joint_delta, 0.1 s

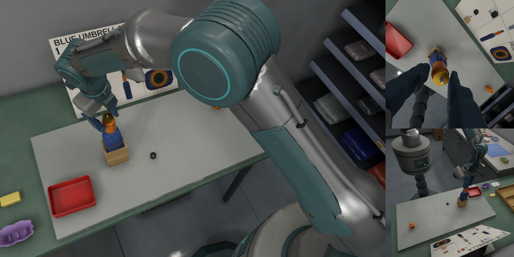R joints -12 50 83 -16 49 -167, 665 80 282, 3 -21 -98, 17 -96 21, 41. Torso joints 398. Base. Camera 218 310 1015, 30 -43 -85, -69 -72 12

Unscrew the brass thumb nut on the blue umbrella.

R502505489508521562500 B500500500
